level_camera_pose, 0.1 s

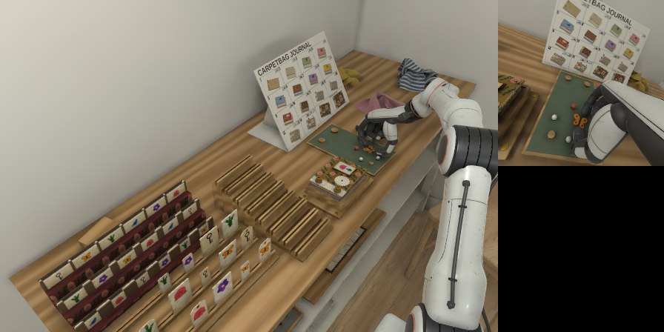R 388 820 1035, -17 98 -11, -54 0 84, 18, tips 24 39 154, 24 95 157, 9 62 106, -14 57 94, -31 55 84. Base. Camera 1634, -2 65 76, 100 3 0
R597705509483598489446500584018t500500500i500500500m500500500r500500500l500500500 B500500500

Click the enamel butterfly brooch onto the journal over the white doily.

R597705509483598488445500584012t500505500i500495500
